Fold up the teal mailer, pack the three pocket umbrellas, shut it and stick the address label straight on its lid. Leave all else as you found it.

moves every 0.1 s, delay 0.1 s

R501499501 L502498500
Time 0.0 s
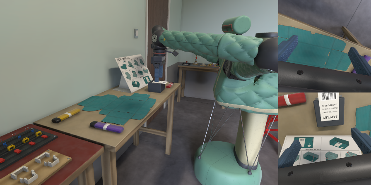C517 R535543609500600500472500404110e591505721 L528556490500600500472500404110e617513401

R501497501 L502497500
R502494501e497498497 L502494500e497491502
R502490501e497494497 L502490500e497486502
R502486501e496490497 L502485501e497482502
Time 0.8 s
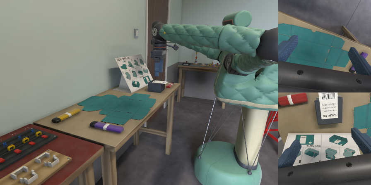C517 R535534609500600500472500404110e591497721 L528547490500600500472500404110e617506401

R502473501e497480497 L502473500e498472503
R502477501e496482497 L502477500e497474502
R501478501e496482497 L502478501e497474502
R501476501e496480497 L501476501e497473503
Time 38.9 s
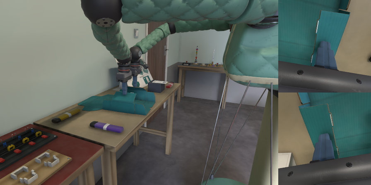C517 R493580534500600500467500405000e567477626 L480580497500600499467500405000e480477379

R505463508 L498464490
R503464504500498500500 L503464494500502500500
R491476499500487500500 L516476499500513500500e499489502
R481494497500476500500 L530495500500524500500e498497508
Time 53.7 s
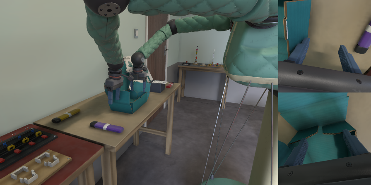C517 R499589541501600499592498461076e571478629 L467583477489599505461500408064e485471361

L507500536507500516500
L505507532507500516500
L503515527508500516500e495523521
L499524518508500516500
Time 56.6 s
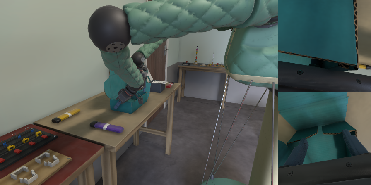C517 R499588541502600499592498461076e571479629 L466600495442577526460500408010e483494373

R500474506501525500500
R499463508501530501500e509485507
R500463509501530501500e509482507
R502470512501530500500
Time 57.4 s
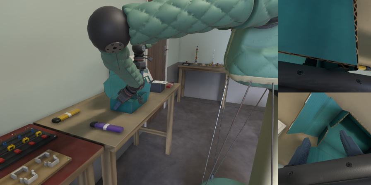C517 R500571550500600500543499410064e581472636 L466601495443578525460501408024e483494373

R515507533500530500500 L500504498500499500500
R516508533501530500500 L499502499
R516507533501530500500 L499501499501500503500
R516508531501530500500e523506510 L500502499
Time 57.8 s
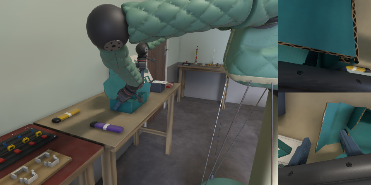C517 R506575564500600500500500400064e594473643 L466601495445580524461500408024e483493373

R514513528501529500500e519507508
R509526519501520501500e508513503
R504536508500509500500e494517497
R502527501e491514496
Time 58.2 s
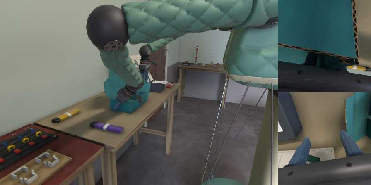C517 R511581576500600500462500407064e604476647 L466601495444580524460500408024e483493373

hold
R501499499
hold
R500498497 L501503499501500502476
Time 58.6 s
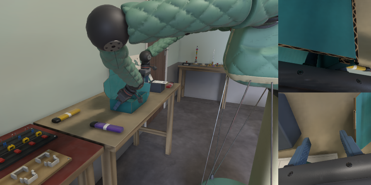C517 R512588577500600500460500408064e603479646 L466601495444580524460500408024e483493373

R494496484
R487492470500501501500
R483489463501501503500e466500485
R482489464503501505500
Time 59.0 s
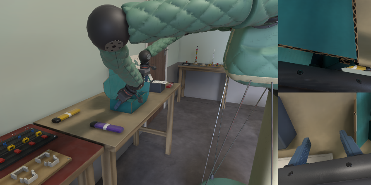C517 R509587571500600500460500408064e598480644 L466601495444579524460500408009e483493373

R480488467505500509500
R480488468506500513500
R479490469506500515500e473503485
R477495469507500516500e469505482 L501503499
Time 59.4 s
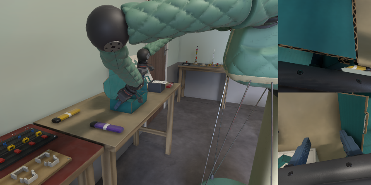C517 R501582557488599506459501409063e587479639 L466601495444579524460500408009e483493373

R478503473507500517500 L501503499501500501500
R480511476507500517500
R484519484507500516500
R488528493508500516500e485528486
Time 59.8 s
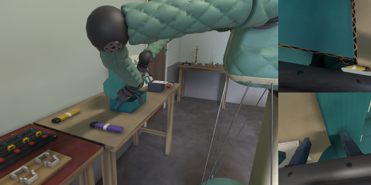C517 R492583546465592516459500409063e577483633 L466601495444579524461500408009e483494373

R493533504507500516500e495532491
R497532510506500514500e501530495
R501522509504500508500
R502509505
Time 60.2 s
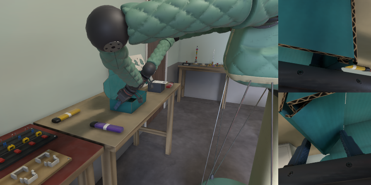C517 R488595545446581524459500409064e574494629 L466601495444580524461500408009e483493373

hold
hold
R501500500501500500460
R501500500500500500460
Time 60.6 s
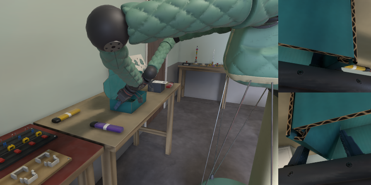C517 R488598547444579525459500409064e575496629 L466601495445580524461500408009e483493373

R501499500500500500460
R501499500
R501499500501500500463
hold
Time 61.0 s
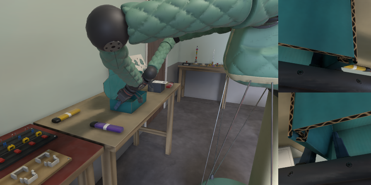C517 R488598547444579525459500409024e575496629 L466601495445580524460500408009e483493373

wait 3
R500498500500501500500
hold
hold
R500506501501500501500
R500514502502500503500
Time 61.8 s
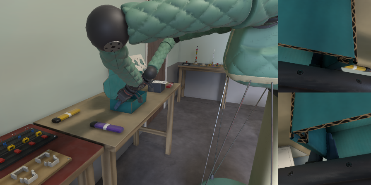C517 R488598547444579525459500409009e575496629 L466601495445580524460501408009e483493373

R500518502502501504500e496516493
R500520502502502504500e495516493
R500519502502501503500e495515493
hold
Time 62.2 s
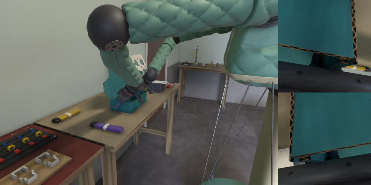C517 R487600547441576526460500408010e575498629 L466601495445580524461500408009e483493374

hold
R500517503
R500517503502501505520 L501503499501500502521
hold
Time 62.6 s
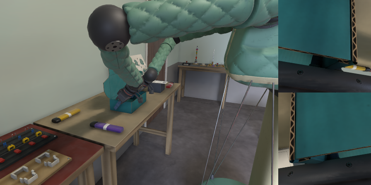C517 R487601547442577526460500408009e575498628 L466601495444580524461500408009e483494374

hold
hold
R499512503503501505500 L501500499
R502495502502501502500 L502485499500501500500e499491500
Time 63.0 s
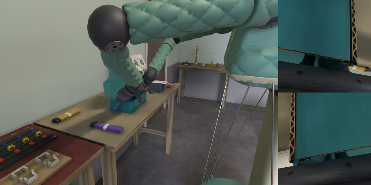C517 R488601547443578525460500408029e575498629 L466601495444580524461500408030e483494374

R505476500500501499500 L504468499499502498500e498477495
R510457496499501497500 L509454497498501496500e498468492
R518449493498500495500 L515453493497500494500e498465493
R521456496496500492500 L516461488496500491500e500469493
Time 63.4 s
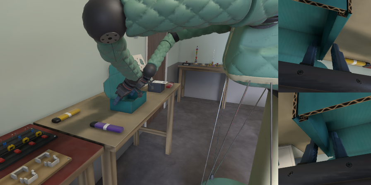C517 R489593546448582524459500409029e576492631 L467591494448582523459500409030e483485371

R520465501495500489500 L512470485495500488500e501472493
R518470504494500486500 L507475483494500486500e501472492
R518479506493500485500 L505482484494500486500
R510484504495500490500 L502487490496500491500
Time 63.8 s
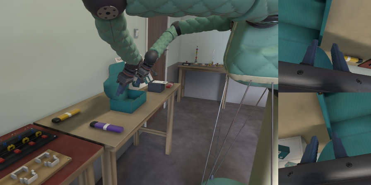C517 R498578546461590518459501409029e581480636 L472577488461591517459500409030e483472366

R505494502
L502500499
hold
hold
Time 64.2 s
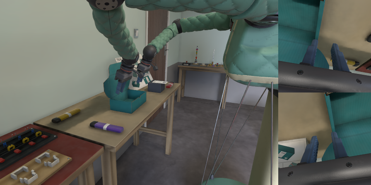C517 R500574548469594514459500409029e584477637 L473574486469594514459500409030e484468364

hold
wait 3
R515500517503489497534 L497505478496499496534
R529500534505478493500e533486518 L492510457493498493500e507497479
R536499543506473491500e542483521 L489511447492498491500e509495476
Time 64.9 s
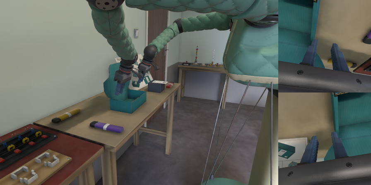C517 R504574553471595513469504405037e586476639 L471576480472596510460498408030e485468362

R536498542505472491500e542484519 L490510447491499491500e509497478
R536500542505471491500e544486517 L489511447490498491500e508501479
R535501542505471491500e544489515 L488513447490498491500e507503483
R535502543504470491500 L487513447491498491500e507501485
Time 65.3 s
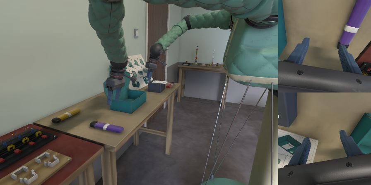C517 R519574570478597510511512401063e607468648 L467580458485599497462492408064e489466350

R535501542503470492500e551505513 L488511451491498492500e506503488
R535501542503471492500e551509511 L494506469494499495500e502502496
R536503543502471492500e552511509
R533504542501472493500e547512506
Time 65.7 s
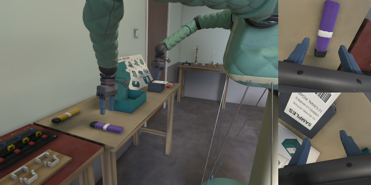C517 R533575588486599506552513416063e631468654 L463585442495599487462486408064e493466343

R535506544501472493500e545510504
R534506543501473494500e540505502
R533505542500473494500e536502500
R533507541499474494500e533503499
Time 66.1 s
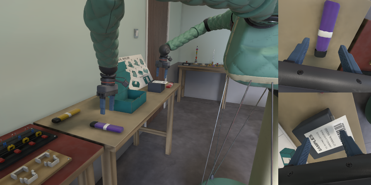C517 R547578607493600502582507443063e653472656 L463585442494599487462486408064e493466343

R533509542499476495500e531507496
R532509542499485497500e533508496
R533509543500494498500
R532509541
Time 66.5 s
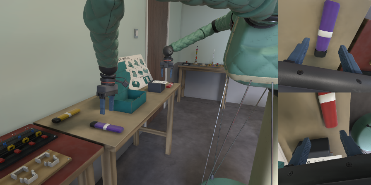C517 R560582625499600499594500467063e671474654 L463585442494599487462486408064e493466343

R530508538501501500500
R519505524
R508501508
hold
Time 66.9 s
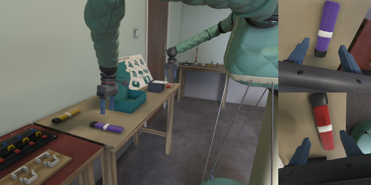C517 R570586638499600499594500466063e684476652 L463585442494599487462486408064e493466343

hold
hold
hold
L501498499
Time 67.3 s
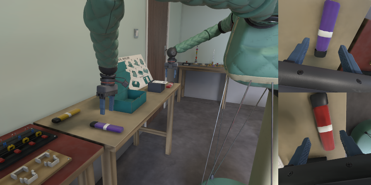C517 R570586638500600500594500466063e684476651 L463585442494599487462486408064e493466343

L501497498
L500498498
hold
hold
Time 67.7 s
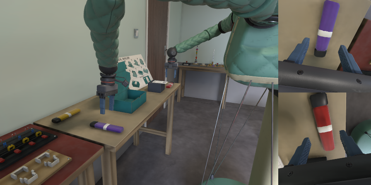C517 R570586638500600500594500466063e685476651 L463584442494599487462486408064e493466343

L501499499
L501508498
L500523496e497524502
Re492500501 L499533494e499535501
L499534493e498531505
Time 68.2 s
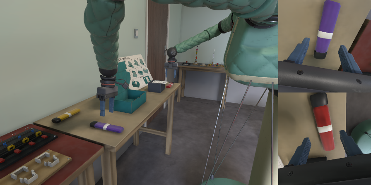C517 R570586638500600500594500466063e684476651 L463589442494599487462486408064e493469343

L499527494e497518507
L500521496
L500514497
L500507499
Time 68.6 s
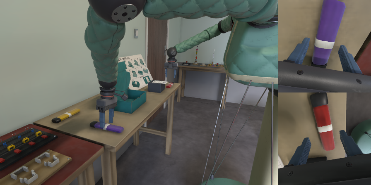C517 R570586638500600500594500466063e684476652 L462601440495599487462486408064e493478344

hold
L501499499
hold
hold
L501499499500500500460
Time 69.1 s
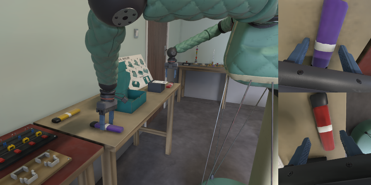C517 R570586638500600500594500466063e684476652 L462603440494599487462486408064e492479344

L501499499500500500460
L501499499500500500460
hold
L500499499500500500460
L500499499500500500490
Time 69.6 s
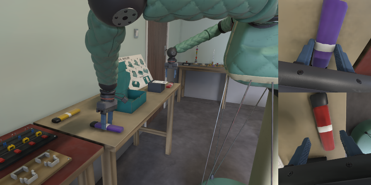C517 R570586638500600500594500466063e684476652 L462603440494599487462486408044e492479344

L501499499500499500490
L501499499501500500490
hold
L500500499500500500500
L501497500
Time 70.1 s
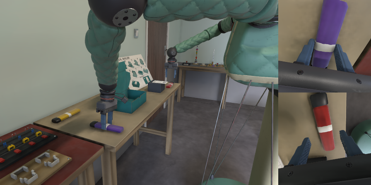C517 R570586638500600500594500466063e684476652 L462603440494599487462486408043e493479344

L503480504500502500500
L505462512501506500500e498482502
L510460526501515500500e493480512
L515471539502524500500e488488525
